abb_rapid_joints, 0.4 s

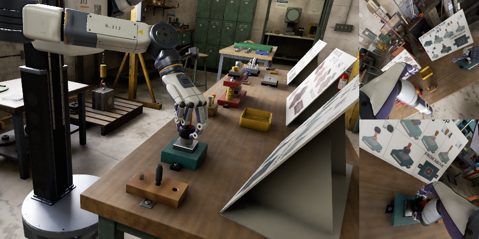R joints 81 52 -88 90 50 -70 72, 659 -333 928, 1 0 -100, 90 -44 0, 32, tips 14 23 124, 25 69 125, 7 71 125, -10 43 56, -22 42 51. L joints 123 9 -82 84 85 -97 75, 518 -58 1268, 0 0 -100, -100 0 0, 96, tips 15 12 123, 21 -106 124, 4 -106 125, -13 -107 122, -28 -104 102. Torso joints 685. Camera 832 -931 1192, -29 89 -36, 93 35 10
T_ROB_R: MoveAbsJ [81.4,52.0,-88.2,89.5,49.7,-70.2,71.9], vmax, fine, tool0;
T_ROB_R: g_MoveTo 31.7;
T_ROB_R: Set_thumb [13.5,23.4,123.8];
T_ROB_R: Set_index [25.0,69.1,125.3];
T_ROB_R: Set_middle [6.7,71.2,125.1];
T_ROB_R: Set_ring [-9.9,42.7,56.1];
T_ROB_R: Set_little [-21.6,41.5,51.1];
T_ROB_L: MoveAbsJ [123.1,8.8,-82.2,84.0,85.4,-96.8,74.7], vmax, fine, tool0;
T_ROB_L: g_MoveTo 96.0;
T_ROB_L: Set_thumb [15.1,12.0,123.1];
T_ROB_L: Set_index [21.1,-105.7,124.2];
T_ROB_L: Set_middle [4.0,-106.2,125.3];
T_ROB_L: Set_ring [-12.5,-106.9,121.6];
T_ROB_L: Set_little [-28.1,-104.4,102.2];
Set_torso [684.7];

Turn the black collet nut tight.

T_ROB_R: MoveAbsJ [81.2,48.7,-87.7,87.8,47.3,-79.0,83.0], vmax, fine, tool0;
T_ROB_R: g_MoveTo 16.9;
T_ROB_R: Set_thumb [21.0,57.5,111.7];
T_ROB_R: Set_index [21.9,52.0,120.3];
T_ROB_R: Set_middle [5.9,53.5,119.0];
T_ROB_R: Set_ring [-10.0,43.0,55.9];
T_ROB_R: Set_little [-21.0,40.8,51.9];
T_ROB_L: MoveAbsJ [123.2,8.6,-82.2,83.9,85.4,-96.9,74.8], vmax, fine, tool0;
